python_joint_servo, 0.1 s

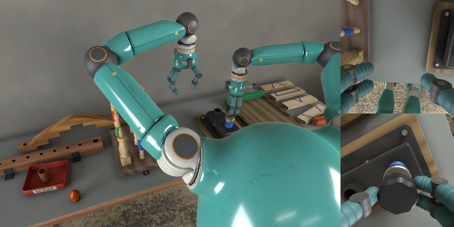R joints 133 56 -88 109 -71 83 90, 454 -62 159, -1 0 -100, -98 18 1, 37, tips 0 -28 145, 12 26 146, -12 27 146. L joints 145 73 -83 109 -58 98 -7, 432 157 294, 1 -1 -100, 24 -97 1, 54, tips 0 36 145, 12 -35 146, -12 -35 147. Torso joints 366. Base. Camera -301 308 742, 79 -10 -61, -13 -99 0
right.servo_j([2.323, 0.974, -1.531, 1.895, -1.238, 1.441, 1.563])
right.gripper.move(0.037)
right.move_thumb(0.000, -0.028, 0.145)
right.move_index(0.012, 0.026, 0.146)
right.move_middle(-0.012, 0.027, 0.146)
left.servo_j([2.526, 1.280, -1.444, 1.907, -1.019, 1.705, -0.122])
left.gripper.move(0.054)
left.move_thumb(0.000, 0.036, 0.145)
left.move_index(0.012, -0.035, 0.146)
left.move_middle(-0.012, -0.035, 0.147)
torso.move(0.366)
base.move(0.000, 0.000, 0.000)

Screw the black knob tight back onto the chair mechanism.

right.servo_j([2.358, 0.971, -1.580, 1.893, -1.223, 1.417, 2.033])
right.gripper.move(0.023)
right.move_thumb(0.000, -0.003, 0.136)
right.move_index(0.012, 0.006, 0.140)
right.move_middle(-0.012, 0.005, 0.139)
left.servo_j([2.524, 1.278, -1.445, 1.906, -1.020, 1.704, -0.123])
left.gripper.move(0.055)
left.move_thumb(0.000, 0.037, 0.145)
left.move_middle(-0.012, -0.036, 0.147)
